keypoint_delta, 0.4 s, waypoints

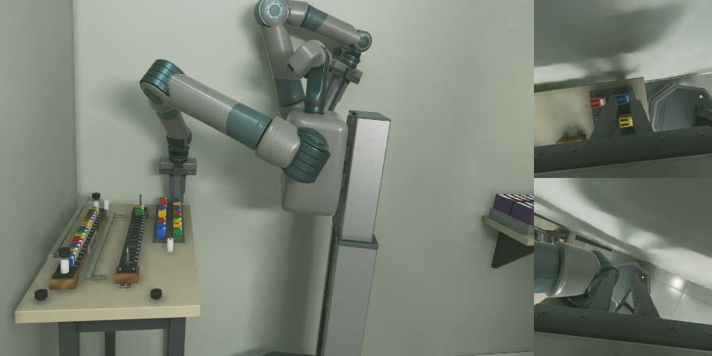R 239 129 1646, -32 94 8, 86 26 43, 30. L -293 509 1545, -5 96 26, 98 0 20, 24. Base. Camera 545, 2 25 97, 100 -9 0

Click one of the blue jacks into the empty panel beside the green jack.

R500500500500500500500500500 L497451488474499499521499509 B500500500
